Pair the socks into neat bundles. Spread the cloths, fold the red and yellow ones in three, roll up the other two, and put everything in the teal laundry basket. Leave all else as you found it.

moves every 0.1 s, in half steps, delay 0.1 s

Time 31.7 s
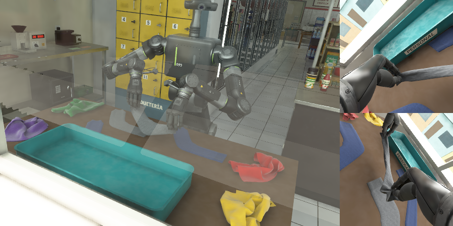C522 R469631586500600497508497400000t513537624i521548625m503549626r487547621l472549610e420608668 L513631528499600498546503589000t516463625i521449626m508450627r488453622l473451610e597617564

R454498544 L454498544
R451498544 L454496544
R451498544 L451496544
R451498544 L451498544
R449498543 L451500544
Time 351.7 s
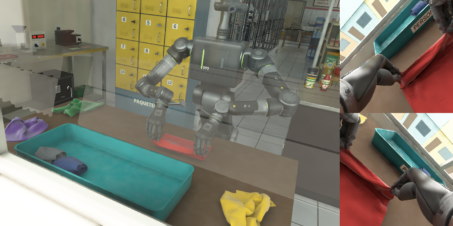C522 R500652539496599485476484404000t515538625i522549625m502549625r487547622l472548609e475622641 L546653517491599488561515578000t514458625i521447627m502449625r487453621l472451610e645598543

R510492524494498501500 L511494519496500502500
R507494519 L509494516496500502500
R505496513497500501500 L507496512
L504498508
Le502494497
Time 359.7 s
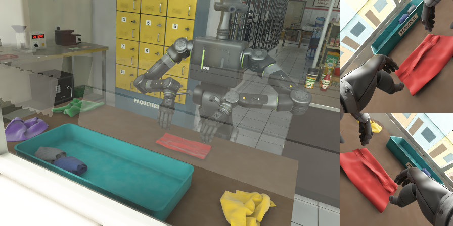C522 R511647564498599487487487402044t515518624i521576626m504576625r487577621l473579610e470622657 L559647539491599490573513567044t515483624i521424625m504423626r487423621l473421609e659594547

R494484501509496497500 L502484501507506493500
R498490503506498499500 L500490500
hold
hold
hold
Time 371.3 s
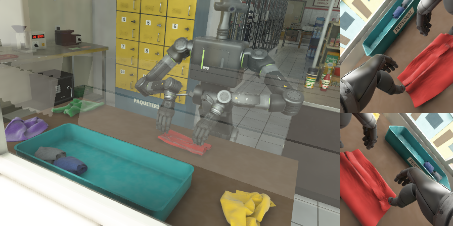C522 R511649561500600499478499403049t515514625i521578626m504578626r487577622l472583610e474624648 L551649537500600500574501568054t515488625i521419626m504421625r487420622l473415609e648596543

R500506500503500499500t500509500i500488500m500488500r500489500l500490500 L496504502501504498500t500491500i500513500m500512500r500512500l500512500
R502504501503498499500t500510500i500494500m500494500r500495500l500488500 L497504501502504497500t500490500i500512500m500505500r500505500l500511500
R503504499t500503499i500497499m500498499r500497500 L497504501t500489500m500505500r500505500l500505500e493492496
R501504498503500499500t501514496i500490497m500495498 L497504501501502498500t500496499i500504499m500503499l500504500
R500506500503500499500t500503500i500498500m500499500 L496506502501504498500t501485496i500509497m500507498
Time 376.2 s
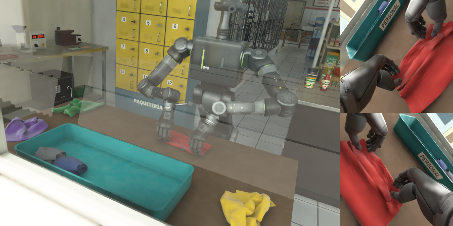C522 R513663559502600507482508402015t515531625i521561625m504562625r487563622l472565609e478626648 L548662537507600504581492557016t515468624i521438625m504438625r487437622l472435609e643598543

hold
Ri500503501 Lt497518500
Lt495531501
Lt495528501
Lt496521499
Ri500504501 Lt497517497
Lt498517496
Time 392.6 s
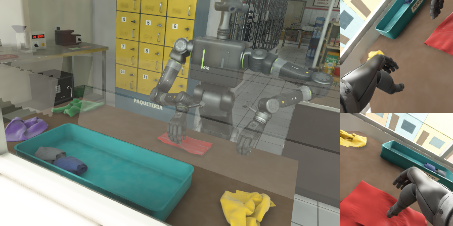C522 R528655540512594467456476414067t508482620i522565626m504562625r487563622l472565609e497637645 L597646516501600501574499567048t515485625i521423625m504422625r487422622l472420609e685576560

hold
hold
R492488512506502502500t507517504i499510499m500513500r500513500l500513500 L482498509t500497500i500501500r500502500l500502500
R483476525512500503500t507522504 L463498516t501489498i500505499m500502499
R472470534520500506500t506520503 L440500527t500497500i500502500m500501500
R466472540523498508500t502514501i500503500 L426500534t500490499i500506500m500504500
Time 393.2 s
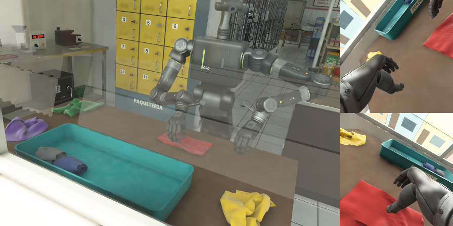C522 R526653542511595471455479413061t513496624i521572625m504572625r487573622l472575610e496636644 L593646517501600501574499567043t515481624i521424625m504422625r487423622l472422609e683577558

R465482544520498509500t501513500 L418500539499496502500t499504501i500499501m500502501e449530465
R465492544514496507500t500508500 L419502537499494502500i500499500e444532465
R469498542511496505500t500509500i500495500m500498500 L420504540499494502500e438536467
R469500542511496505500t500503500i500500501m500500501 L422506541497494501500e434542470
R470500538511496505500t500504500i500499500m500499500 L423504539497492501500e429542473
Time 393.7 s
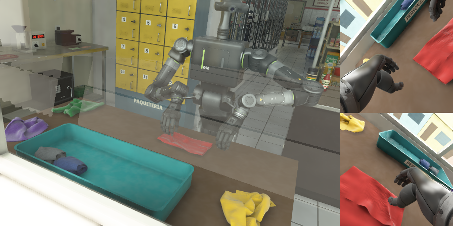C522 R518649554505599487458490410045t515514624i521574625m504575625r487576622l472578609e488633646 L573647526500600500572500569041t515481625i521426625m504425626r487424622l472422609e669586549

R471502536511496505500i500502500m500501500 L423508539499492502500e425542478
R474500531508496506500t500502500 L429508537499494502500e429536483
R478500526508498506500 L439508533499496502500
R482502519507498504500i500501500 L453508526499496502500
R489498512504498501500 L468504519
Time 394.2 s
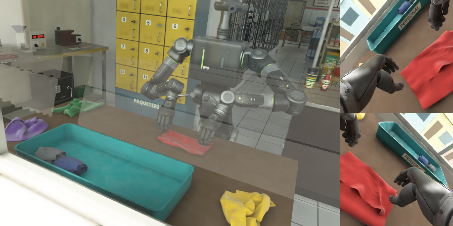C522 R511650562501600494462495408042t515518624i521574626m504575625r487576622l472578609e483631651 L556649535499600499568502573041t514482625i521425625m504425626r487424622l472422609e651596544

L483500510
R501498503502500501500 L495498504
R502500501
hold
hold
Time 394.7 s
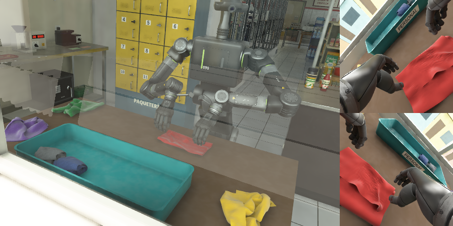C522 R509650564499600498462498407042t515518624i521575626m504575625r487576622l472578609e482630652 L550650538498600498567502574041t514482625i521425625m504425626r487424622l472422609e646598544

R499498502
R499504502 L501506503498498499500
R501518503500502500500 L501518503498496499500
R502528504500504500500 L501528503500496500500
R504532505 L501532503500496500500
R502532504 L501532506
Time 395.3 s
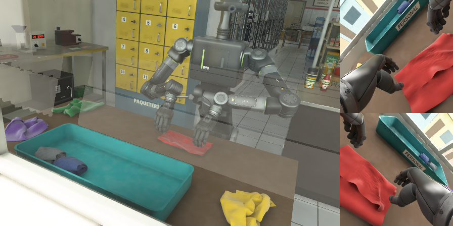C522 R509653564499600498461498408042t515518624i521575626m504575625r487576622l472578609e482631653 L550654538499600498565502576041t514482625i521425625m504425626r487424622l472422609e646600545

R501532506499502502500e501504513 L501530506500496500500
R502524504 L501524503
R501512503500502500500
hold
R500498500
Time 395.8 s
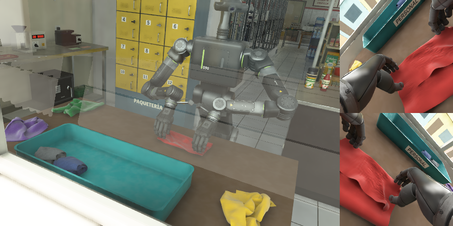C522 R510660565499600498460497408042t515518624i521575626m504575625r487576622l472578609e483632656 L551660539499600498564502577041t514482625i521425625m504425626r487424622l472422609e645604547

hold
hold
hold
R502496501
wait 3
R500502500 L502500501
R500506500 L501506503
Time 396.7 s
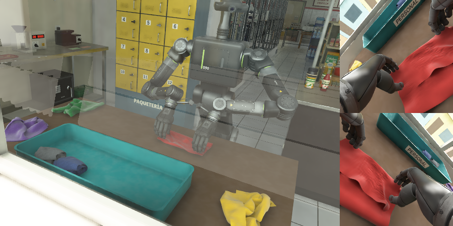C522 R510660565499600498460498409042t515518624i521575626m504575625r487576622l472578609e483632656 L551660539499600498564502577041t514482625i521425625m504425626r487424622l472422609e645604547

R499508502 L501510503
R499510502 L499510502
R499510502 L500508500
R502510501 L500508500e498498499
R500498500 L500498500
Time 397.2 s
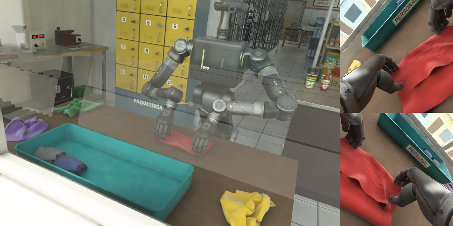C522 R510662565499600498460498409042t515518624i521575626m504575625r487576622l472578609e484633657 L551662539499600498564502577042t514482625i521425625m504425626r487424622l472422609e645605547

hold
Lt501499499
hold
hold
Lm501499500
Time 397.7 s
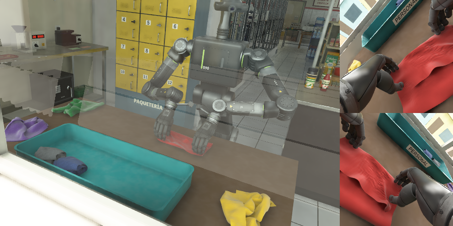C522 R510662565499600498460498409042t515518624i521575626m504575625r487576622l472578609e484633657 L551662539499600498564502577041t515481624i521425625m504425626r487424622l472422609e645604547

hold
R502500501 L499500502
R502504501 L499502502
R500506500 L499504502
R499506502 Lt500500501m500499500
R499506502 Lm499499500
L500504500500500500500i500499500
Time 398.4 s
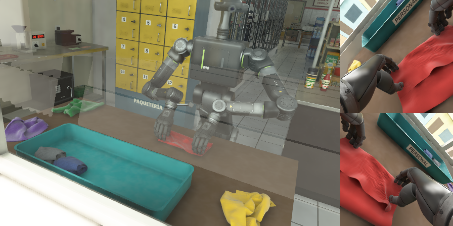C522 R510663565499600498460497409042t515518624i521575626m504575625r487576622l472578609e484633657 L551663539499600498564503577041t515481624i521425625m505425625r487424622l472422609e645604547

Lt500501500
hold
Lt501501500
hold
Rt500501500i500498500m500498500r500498500l500499500 Lt501499500i500501500m500501500r500502500l500501500
Rt500505500i500494500m500495500r500495500l500495500 Lt500496500i500505500m500505500r500505500l500505500
Rr500495500 L500506500r500505500
Ri500494500m500495500r500495500l500495500 Lt500495500i500505500m500505500r500506500l500505500
Rt500504500i500494500m500495500r500495500l500495500 Li500505500m500505500r500506500l500505500
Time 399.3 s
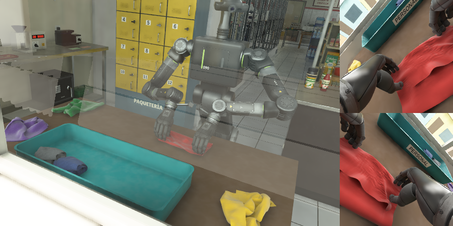C522 R510663565499600498460498409034t515521624i521570626m504571625r487571622l472573609e484633657 L551663539498600498564503577036t514479624i521429625m504429625r487429622l472427609e645604547

Rt500504500i500494500m500495500r500494500l500495500 L500504500t501496500i500505500r500506500l500505500
R500508500t500505500i500494500m500495500r500494500l500495500 Lt501495500i500505500m500504500r500506500l500505500
Rt501505500i500494500m500495500r500494500l500494500 L500506500t501495500i500505500m500504500r500506500l500505500
R499506502t501505500i500493500m500495500r500494500l500494500 Lt501495500i500505500m500504500r500506500l501506500
Rt501506500i500493500m500495500r500494500l500494500 Lt501495500i500506500m500504500r500506500l501506500
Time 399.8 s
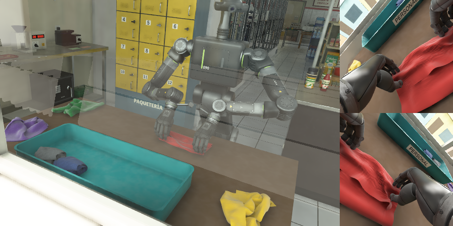C522 R510663565499600498460497409023t514524625i521562626m504563625r487562622l472565609e484633657 L551663539498600498564503577024t514475624i521436626m504436625r487438622l472435609e645604547

Rt501506500i500492499m500495500r500494500l501494500 Lt500494500i500506500m500504501r500506500l500506500
Rt500507500i500492499m500495500r500494500l501494500 Lt500494500i500506500m500504501r500506500l500505500
Rt500507500i500492499m500495500r500494500l500494500 L502504501t500494500i500506500m500505500r500506499l500505500
Rt500507499i500494499m500495500r500494500l500494500 Lt500493500i500507500m500506500r500507499l500506500
Rt500508499i500493498m500494499r500494499l500494500 L501506498t500493500i500507500m500506500r500506499l500506500
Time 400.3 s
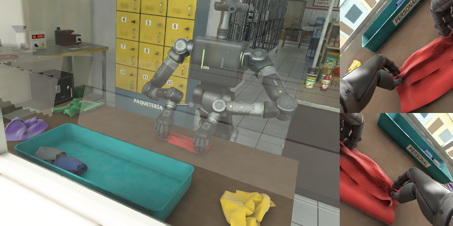C522 R510663565499600497460497409009t515530625i521553626m504556626r487553622l472555610e484633657 L551662539498600498564503577011t515469625i521443626m504442625r487447622l472443609e645604547

Rt500503499m500494499r500495499l500494500 Lt500493500i500508499m500506500r501505500l500506500
Rm500494500 Lt500496499i500508498m500506499l500505500
Ri499499500m500495500 L502506501i500507498m500507499
Rt500508498i499498499m500499499 Lt500489497m501503498
Rt502522493i499491496m501496497 Lt502474492i498512496m501505497
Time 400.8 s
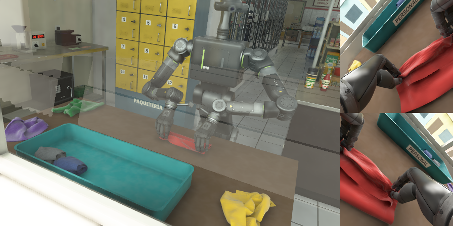C522 R510663564499600497460497409005t515530625i521550625m504550626r487547621l472549610e484633657 L550662539498600497564503577004t515468626i522449626m503449626r488453622l472451610e645604547

Rt504535486i498484492m501492495 Lt504462484i497518492m501508495
Rt505539481i498480490m501490494 Lt505458479i497523489m501510494
R499506502t504538482
Rm500489494 L502506501m501511494
hold
Ri498478490m501488494
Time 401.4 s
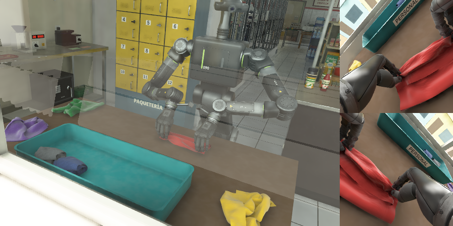C522 R510663565499600497460497409002t515535624i521551626m504552626r487547621l472548610e484633657 L550662539498600497564503577001t516464625i522448626m504447626r488452622l472452610e645604547

Rt505537482
Rt505538481m502488494
hold
Rm501487494
Rt505539481
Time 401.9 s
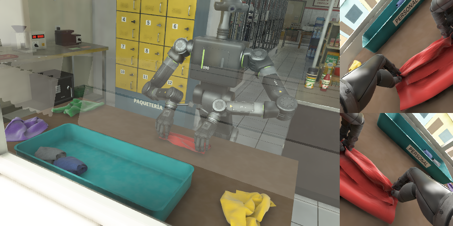C522 R510663565499600497460497409001t515534625i521549625m502551625r487548622l472548610e484633657 L550662539498600497564503577001t516464625i522448626m504447626r488452622l472452610e645604547

hold
Rt505540481i497478489
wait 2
Rt505541480m504487494
hold
R499498504 L503496502
R502486508 L506484506
R502468511 L506466509
R503452509 L506452509
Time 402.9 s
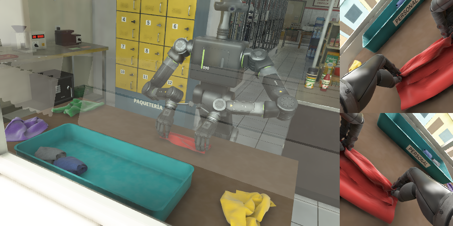C522 R510662565499600498460498409001t515534625i522549625m501550626r487547621l472548610e484633657 L551661539498600498564503577001t516464625i522448626m504447626r488452622l472452610e646604547

R501442506 L503444507
R500442500 L502442501
R496446495 L499448497
R494454491500500500500 L499456494
R494462491 L499466494e498478489
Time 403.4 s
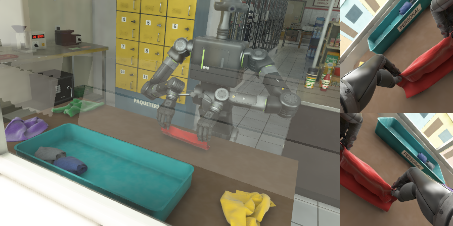C522 R511648566499600498460497409000t515534625i522549625m502549626r487547621l472548610e483631652 L552648540498600498564503577001t516464625i522448626m504447626r488452622l472452610e646599545

R496472492 L499476494
R497484498 L499486497
R497494501
hold
L502498501
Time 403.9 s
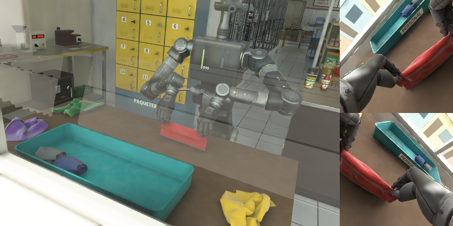C522 R510642564499600498460497409000t515534625i522550625m502549626r487547621l472548610e482630648 L551642539498600498564503577001t516464625i522448626m504447626r488452622l472452610e646596543

hold
hold
L500498500
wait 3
R497488493 L496488495
R493476486 L493476488
